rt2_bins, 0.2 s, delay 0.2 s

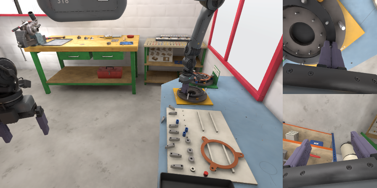R 307 -243 259, 0 0 -100, 0 100 0, 94. L -53 566 68, 0 0 -100, 22 -98 0, 6. Base. Camera 753 -5 613, -82 25 -52, 30 95 -1

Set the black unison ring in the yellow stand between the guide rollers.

0 128 128 128 128 128 128 0 128 128 122 128 128 128 255 128 128 128
